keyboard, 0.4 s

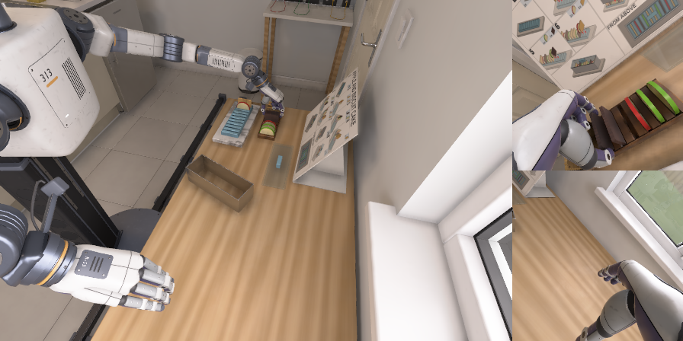R -199 483 160, 0 100 0, 100 0 4, 96, tips 15 -12 123, 21 106 124, 4 106 125, -13 107 122, -28 104 102. L 95 692 971, 0 100 0, -97 0 23, 39, tips 15 -10 124, 15 -85 126, 6 -44 74, -10 -41 66, -22 -39 59. Base. Camera 732, 2 74 67, 100 -3 0

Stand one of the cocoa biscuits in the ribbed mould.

L> r6 x16 thumb 0 -14 -1 index 1 13 -1 middle 0 0 -4 ring 0 0 -5 little 1 0 -3
